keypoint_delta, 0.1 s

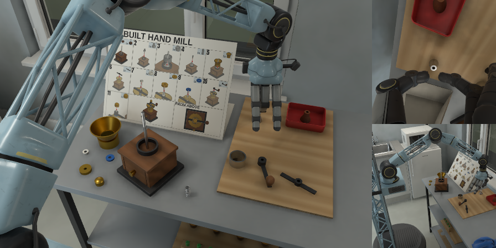R 215 691 876, 0 100 0, -1 0 -100, 19, tips 0 -22 158, 30 124 157, 0 20 160, -30 124 157. Base. Camera 769, -2 66 75, 100 3 0

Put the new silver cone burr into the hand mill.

R500505500500500505500500496t500500500i500500500m500501500r500500500 B500500500
